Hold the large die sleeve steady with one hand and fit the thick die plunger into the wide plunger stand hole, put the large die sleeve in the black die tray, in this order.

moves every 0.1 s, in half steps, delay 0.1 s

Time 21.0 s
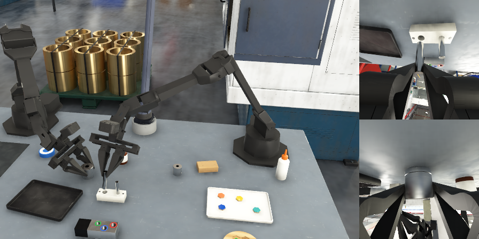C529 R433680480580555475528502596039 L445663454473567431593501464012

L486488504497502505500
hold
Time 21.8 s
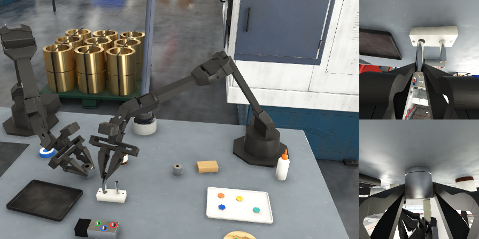C529 R433680480580555475528502596039 L445665454473567431593501464012

L496466491501500510500
L500466488
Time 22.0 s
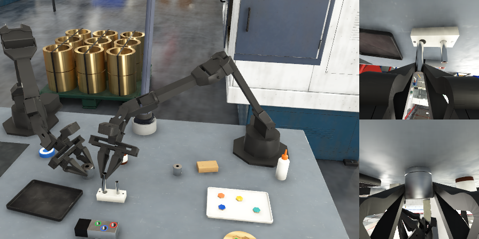C529 R433680480580555475528502596039 L444665455472567431593501463012

L502468485
L503472483
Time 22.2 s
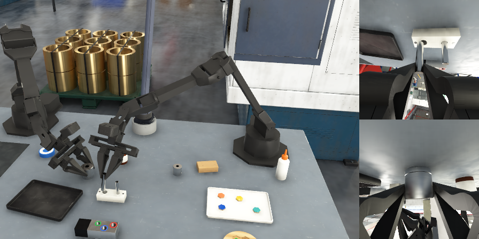C529 R433680480580555475528502596039 L444666455472568432593503464012

L501478487
L501484491499500506500
